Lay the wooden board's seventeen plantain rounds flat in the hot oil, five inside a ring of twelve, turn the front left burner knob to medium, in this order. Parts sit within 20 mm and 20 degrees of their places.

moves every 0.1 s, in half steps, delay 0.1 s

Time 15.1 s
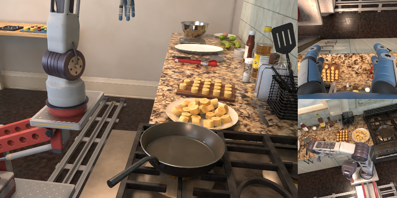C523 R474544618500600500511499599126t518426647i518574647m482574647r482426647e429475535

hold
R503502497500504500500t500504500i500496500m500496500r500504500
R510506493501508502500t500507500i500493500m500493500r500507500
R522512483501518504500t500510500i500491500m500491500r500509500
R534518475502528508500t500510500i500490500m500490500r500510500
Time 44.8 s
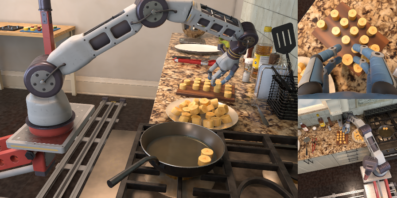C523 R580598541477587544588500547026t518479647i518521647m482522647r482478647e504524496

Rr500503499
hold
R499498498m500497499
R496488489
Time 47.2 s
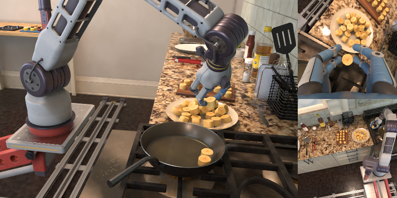C523 R549579442505582557587468538026t518479647i518521647m482521647r482478647e468494447

R464506386503502491500
R466518400503502491500
R472530417502502493500r500506498
R482532443
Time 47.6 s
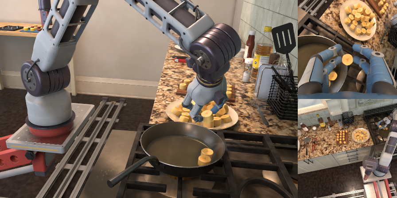C523 R542582420511580559585462536026t518479647i518521647m482521647r482478647e466497436

R490526468
R496516489500500500500m500494499
hold
hold
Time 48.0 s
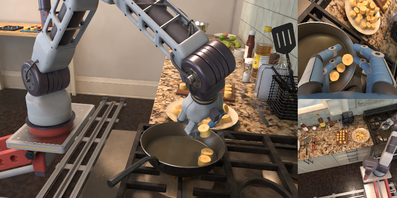C523 R540586413512580559585461535026t518479647i518521647m482522647r482479647e467499433

hold
R500514500
R498530501r500506499
R498546501
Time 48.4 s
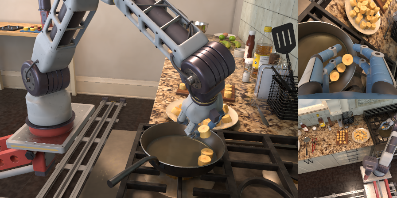C523 R540588414512580559585461535026t518479647i518521647m482522647r482479647e467500432

R498550501m500493498
R498542501r500507498
R498528501t500499500i500501500m500495498r500506498
R500512500t500495500i500505500m500499498r500502498
